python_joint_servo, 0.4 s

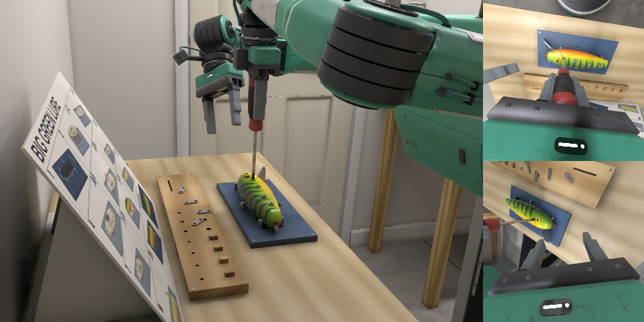R joints 75 64 -64 116 -73 81 -159, 513 -240 111, 0 49 -87, 50 -75 -43, 70. L joints 100 6 -81 96 100 -98 -91, 484 -99 176, 1 0 -100, 5 100 0, 29. Torso joints 570. Base. Camera 747 725 387, -26 -90 -34, -96 27 3
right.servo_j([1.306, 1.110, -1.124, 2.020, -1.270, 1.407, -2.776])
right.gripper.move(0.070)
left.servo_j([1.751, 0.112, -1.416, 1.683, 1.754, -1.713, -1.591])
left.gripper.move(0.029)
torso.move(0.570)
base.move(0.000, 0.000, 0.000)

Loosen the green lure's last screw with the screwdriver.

left.servo_j([1.804, 0.119, -1.480, 1.681, 1.805, -1.656, -0.637])
left.gripper.move(0.019)
